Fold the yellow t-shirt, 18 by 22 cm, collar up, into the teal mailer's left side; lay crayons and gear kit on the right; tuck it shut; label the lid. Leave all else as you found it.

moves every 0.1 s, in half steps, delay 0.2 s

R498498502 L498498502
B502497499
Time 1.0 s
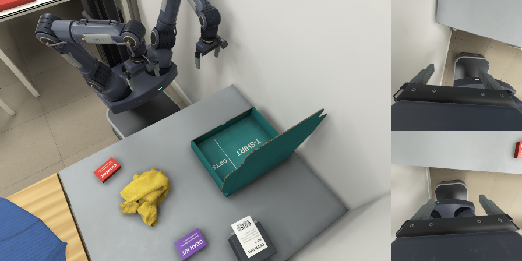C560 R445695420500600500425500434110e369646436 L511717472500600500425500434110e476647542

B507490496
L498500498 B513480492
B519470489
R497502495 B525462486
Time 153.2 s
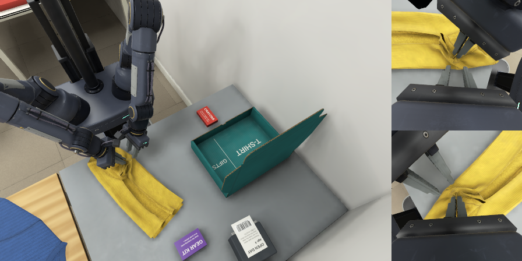C560 R423739351540592506514500401003e356620346 L430735358470591471430500572030e459615415

L491526492
L492522497
L496516499
L498512502
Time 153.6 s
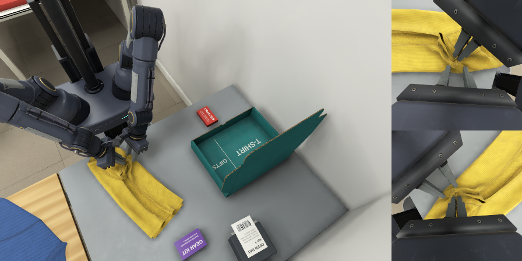C560 R423739351540592506514500401003e356620346 L429741356470591471430500572030e460619409

L500514502
L500514502
L498512502
hold
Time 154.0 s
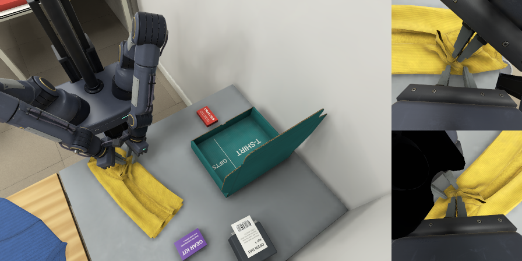C560 R423739351540592506514500401003e356620346 L428744356470591471430500572030e462622406

L500502502
hold
hold
hold
R494496497500500498500
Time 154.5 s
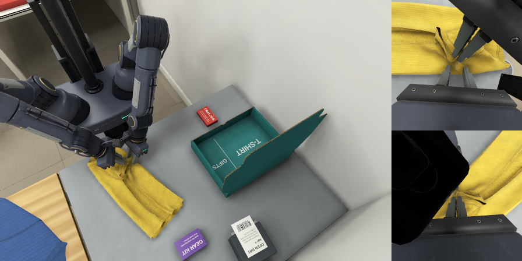C560 R423739351540592506514500401003e356620346 L428746356470591470430500572030e463623405

R489492494
R487490492501500496500
R489490492 L500502502
R489490492500500498500
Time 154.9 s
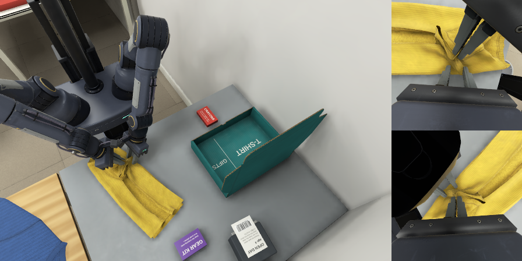C560 R422738350541591506514500401003e354620345 L428746356470591470430500572030e463623405

R489492492499500496500
R489492492
R491494494501500496500
R493496495501500496500
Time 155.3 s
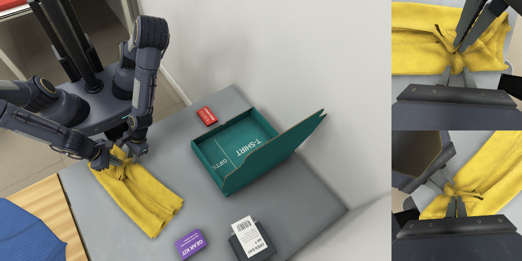C560 R419736348543590506514500401003e348621344 L428746356470591470430500572030e463623405

R491496494501500494500
R491494494501500494500
R491494494501500496500
R493494495501500496500
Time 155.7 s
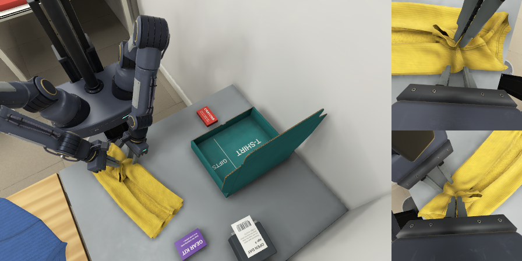C560 R418736346546588507514500401003e343622342 L428746356470591470430500572030e463623405

R493494495499500496500
hold
R498498502500500498500
hold
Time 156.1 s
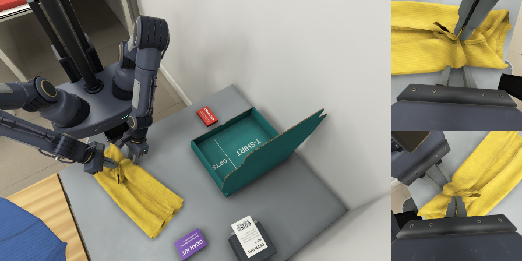C560 R416735345549587507514500401003e338623341 L428746356470591471430500572030e463623405

R500500502
hold
hold
R501498504500496500500 L505488507495502503504
R503498505500492498500 L512476512493504507508
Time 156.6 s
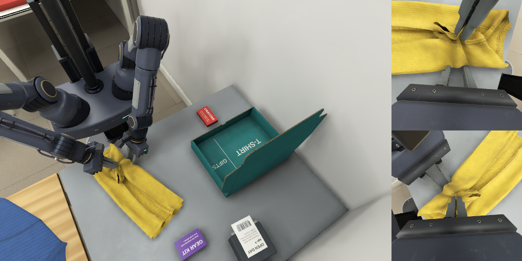C560 R416735345549587507514500401003e337624341 L428746356470591471430500572030e463623405

R505498505501490496500 L514472515493504507500
R503498505501490496500 L512474512493502507513
R503498507501492496500 L512474512492502509500
R505498507500492498500 L514474515494504509500e529498540
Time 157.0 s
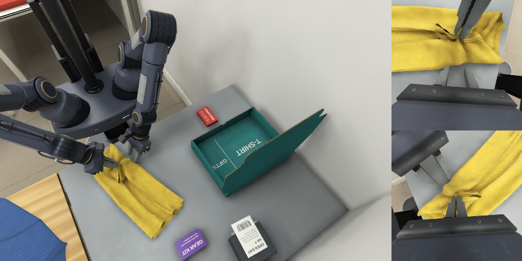C560 R417735345550586510519500402003e335626339 L430742358466588468432500573038e469623411

R510500514 L514480515
R517502519 L512484514498500502500
R520502522 L511488516
R520500522 L513488517
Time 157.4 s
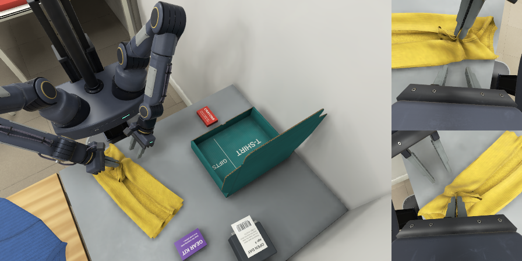C560 R418735347551585513524501403003e335628337 L433737361461585465433500574043e475622419

R518500522 L511488516
R518502522 L510488514
R515512517 L502494502
R510520512 L492498490
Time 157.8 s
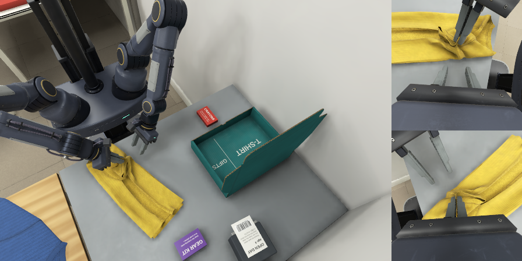C560 R423735351551585513524501403003e342626338 L436735364461585464433500574043e476620425

R505514505 L489498492
L494498497
hold
hold
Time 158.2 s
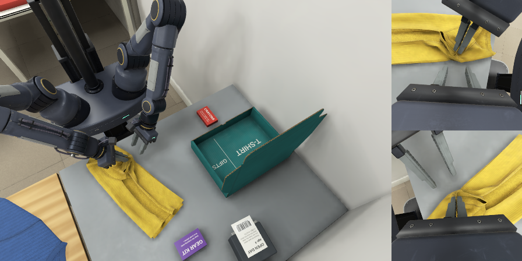C560 R425738354551585513524501403003e349625338 L435734363461585464433500574043e475619424

R500500502
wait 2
L491504494
L484508487
L481510482
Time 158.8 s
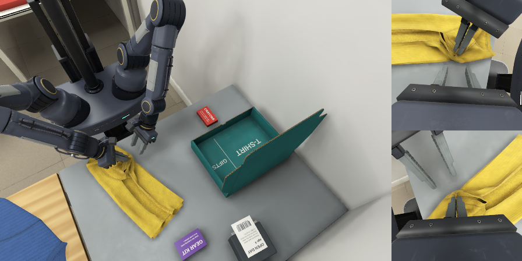C560 R425738354551585513524501403003e350625338 L435734363461585464433500574043e475619424

L480510484
L478510484
L479510482
L479510482
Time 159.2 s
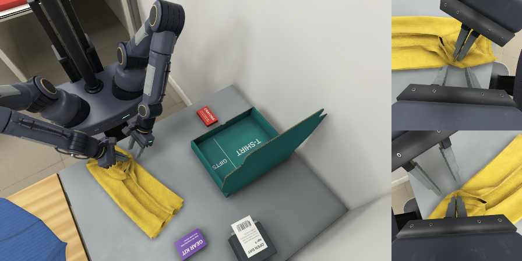C560 R425738354551585513524501403003e350625338 L431736359461585464433500574043e474621419

L482510485
L487510492
L493512495
L496514497
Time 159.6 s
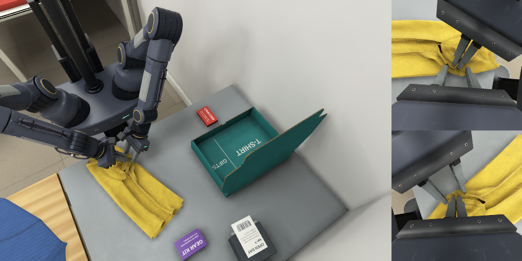C560 R425738354551585513524501403003e350625338 L427739355461585464433500574043e472623413

L498514498
L496514497
L496514497
L496514499
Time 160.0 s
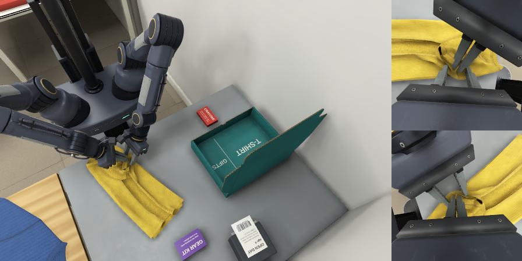C560 R425738354551585513524501403003e350625338 L426742354461585464433500574043e474626410

L498512500
L498512500
L498512502
L500510502
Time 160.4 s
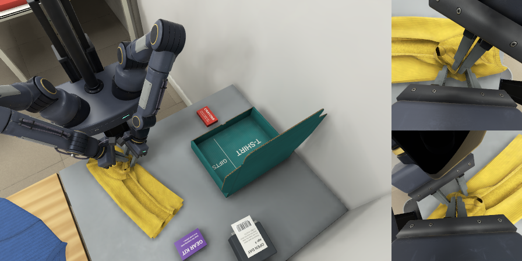C560 R425738354551585513524501403003e350625338 L426745353461585464433500574043e475629407

hold
hold
R494498497
R487498492
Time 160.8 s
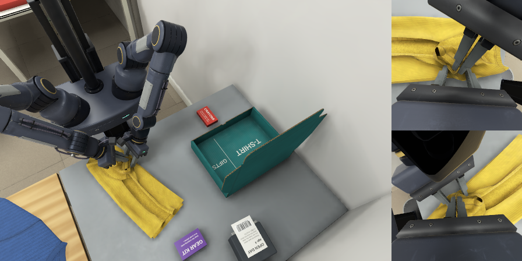C560 R425738354551585513524501403003e350625338 L426745353461584464433501574042e476630407

R486498487
R488496488
R488498490
R486498489
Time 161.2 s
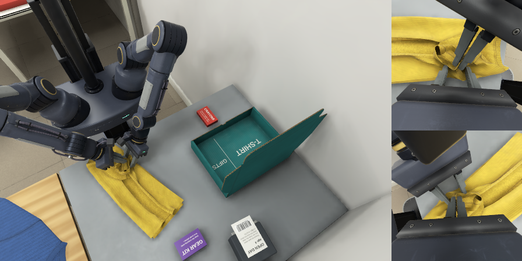C560 R423738352551585513524501403003e346626337 L426745353461584463433501574042e476630407

R488496490
R489494492
R491494492
R491494492
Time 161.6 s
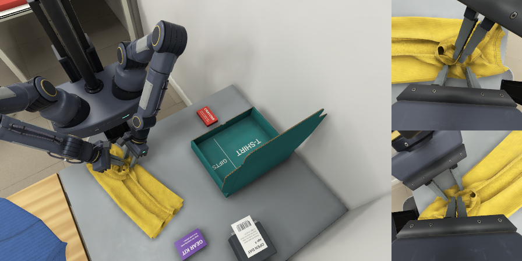C560 R421738350551585513524501403003e342628336 L425745353461584463433501574042e476630407

R489494492
R489492492
R489494494
R489496494
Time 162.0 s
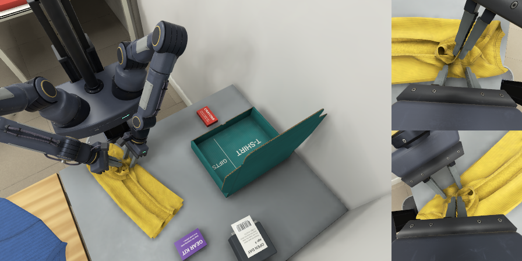C560 R419738348551585513524501403003e339629335 L425745353460584463433501574042e476630407

R489494492
R489494492
R487494492498500500500
R487494492
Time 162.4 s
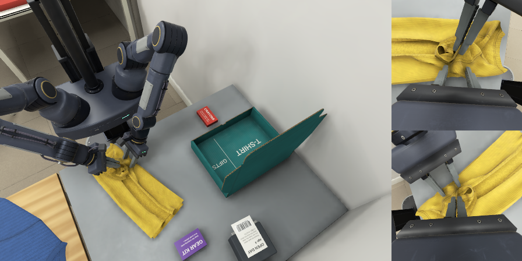C560 R418737347551585513524501403003e336629335 L425745353460584463433501574042e476630407

hold
hold
hold
hold
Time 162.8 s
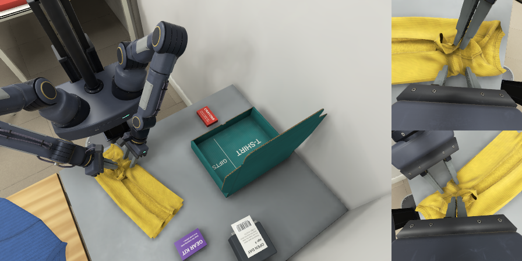C560 R416737345551585513524500403003e333630336 L425746353461584463433501574043e476630407

R496498499
R494498497
R493496495
R495496495
R495496495500500500500
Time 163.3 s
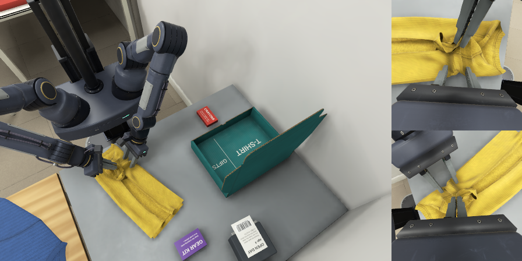C560 R415737344551585513524500403003e332630336 L425746353461584463433501574043e476630407

R494496497
R493496495
R495496495
R494496497
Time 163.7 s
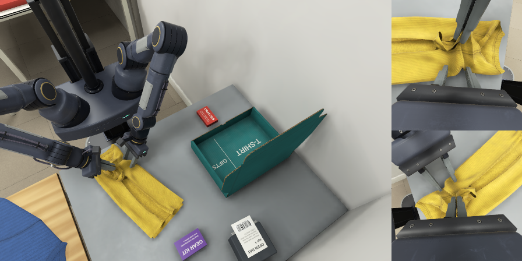C560 R414736343551585513524500403003e330630336 L425746353461584463433501574043e476630407

R494498497
R495498495
R495496495 L501508504
hold
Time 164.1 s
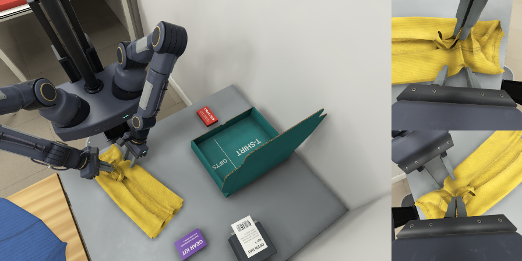C560 R413736342551585513524500403003e328631336 L425746353461584463433501574043e476630407

hold
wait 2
R496496499
R492496499
R490496498
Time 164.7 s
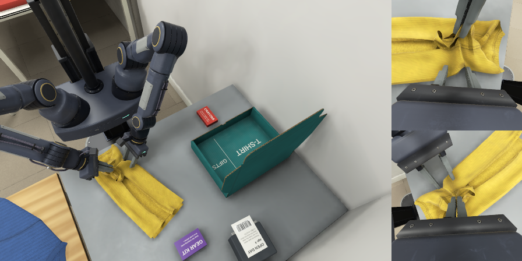C560 R413735341551585513524500403003e326631336 L425746353461584463433501574043e476630407

R490494498
R492494497
R492494497
R491494496
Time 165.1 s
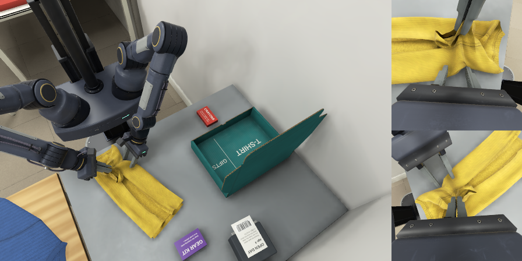C560 R411735341551585513524500403003e324631336 L425746353461584463433501574043e476630407

R488494498
R490494498
R491494496
R489494494
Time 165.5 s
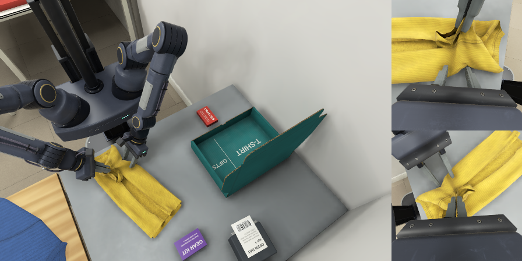C560 R410734340552585513524500403003e323631337 L425746353460584463433501575042e476630407

R489492496
R491494496 L505508507504498499500
hold
hold
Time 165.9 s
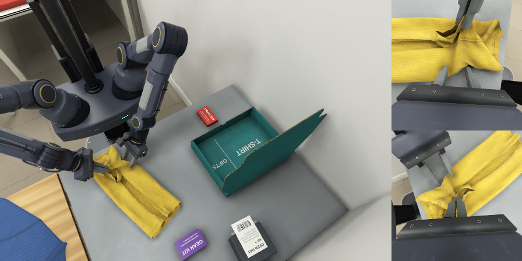C560 R409733340552585513524500403003e321632337 L425746353460584463434501575042e476631407

L505508505
hold
hold
hold
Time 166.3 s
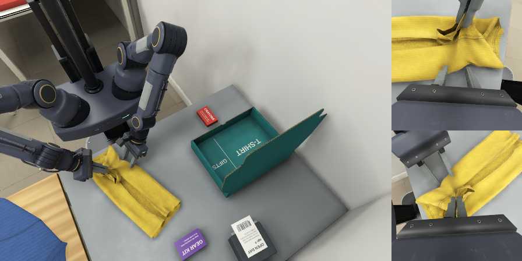C560 R409733339551585513524500403003e320631338 L425746353460584464434501575042e476630406

R505498505
R512498510
R516498513
R514500513
R511500508
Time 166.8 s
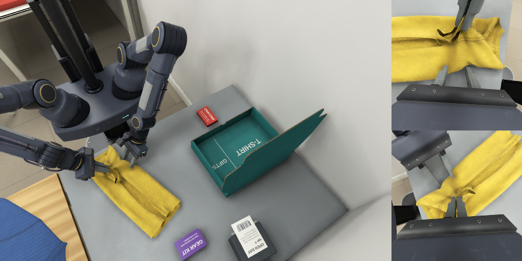C560 R410733341551585513524500403003e322631337 L425746353461584464433501575042e476630406

hold
hold
hold
R500498502 L506494509
R501496504 L512482512
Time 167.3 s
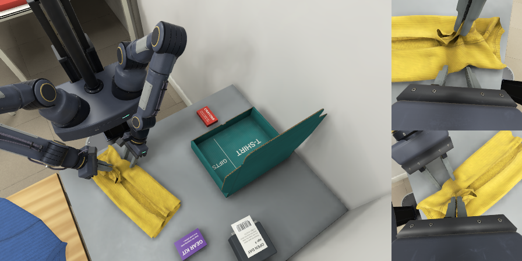C560 R412734342551585513524500403003e325630337 L425746353461584464433501575042e476630406

L512472512
R501496506 L512468514502500500503
R504492509499500506500 L520464522503500496500
R510486514498500514500 L532462528506500491505
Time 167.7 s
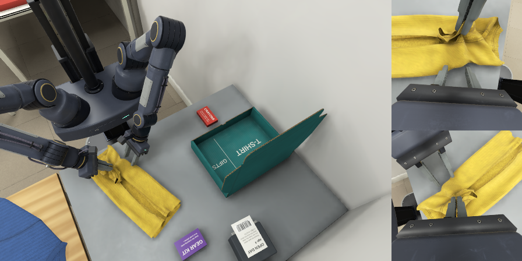C560 R412733342551585513524500403003e325630337 L427742355461585464433500574043e474627410

R513482519495500515500 L535460531508500489500
R511484518495500515500 L533462530510500492500
R511484516498500514500 L533462530510500492500
R513484517498500514500 L536462529508500491509
